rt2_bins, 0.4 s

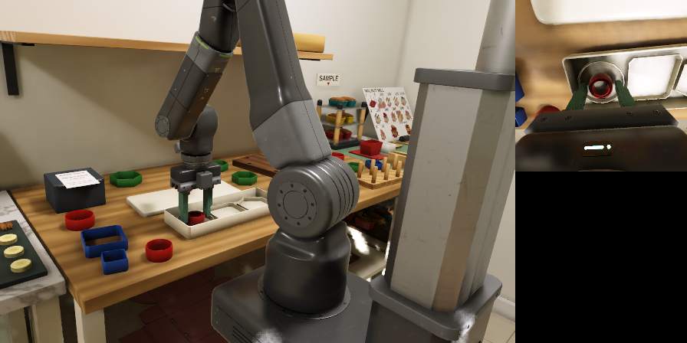R 403 4 891, 0 0 -100, -1 -100 0, 52. Base. Camera -305 473 1270, 70 -65 -30, -67 -74 6

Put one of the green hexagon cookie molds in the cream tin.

0 128 127 150 128 128 128 134 128 128 128
